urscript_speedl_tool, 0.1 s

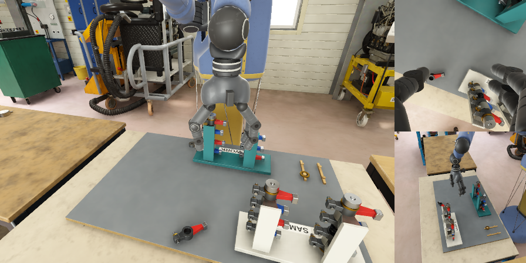R 65 296 446, 2 100 1, 99 -2 10, 102, tips 0 -63 177, 15 61 178, -15 61 178. Base. Camera 525, -1 51 86, 100 1 0

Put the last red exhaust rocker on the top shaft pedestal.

speedl(in_tool([-0.162, -0.160, 0.110, 0.00, 0.02, -0.38]), a=5)
rq_move(84)
set_thumb([0.000, 0.000, 0.000])
set_index([0.000, 0.000, 0.000])
set_middle([0.000, 0.000, 0.000])
set_base([0.000, 0.000, 0.00])
